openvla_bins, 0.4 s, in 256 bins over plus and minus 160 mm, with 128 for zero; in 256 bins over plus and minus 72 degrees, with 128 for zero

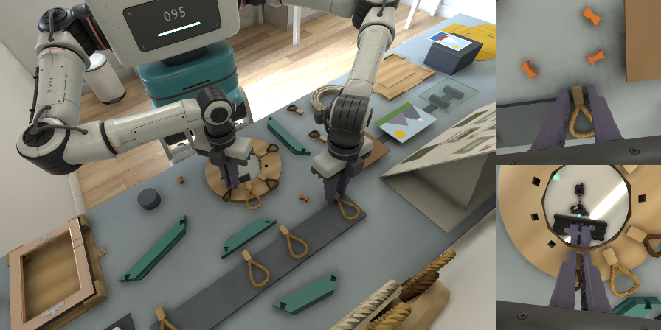R -43 50 711, 9 65 76, 92 23 -31, 8. L 222 74 661, 15 64 75, 84 -49 25, 27. Base. Camera 1420, -11 -60 -79

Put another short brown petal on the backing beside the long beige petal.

128 128 128 128 128 128 41 128 128 128 128 128 128 15 128 128 128
